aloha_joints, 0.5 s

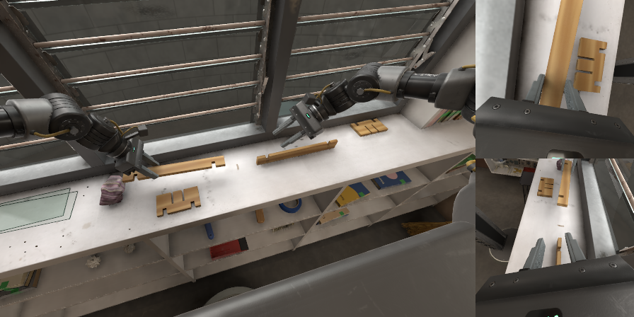R joints 94 59 -112 94 -34 41 -150, 531 -280 149, 1 79 -61, 94 20 27, 41. L joints 98 27 -124 87 -38 22 -117, 573 144 74, -5 -43 -90, -100 7 2, 39. Torso joints 924. Base. Camera 123 -20 614, 61 -17 -78, -27 -96 0
[1.713, 0.466, -2.161, 1.527, -0.657, 0.392, -2.039, 0.36, 1.639, 1.025, -1.952, 1.635, -0.601, 0.715, -2.625, 0.37, 0.924, 0.000, 0.000, 0.000]

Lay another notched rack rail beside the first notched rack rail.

[1.735, 0.637, -1.942, 1.781, -0.701, 0.465, -1.514, 0.00, 1.690, 0.935, -1.843, 1.930, -0.508, 0.476, -2.669, 0.41, 0.924, 0.000, 0.000, 0.000]
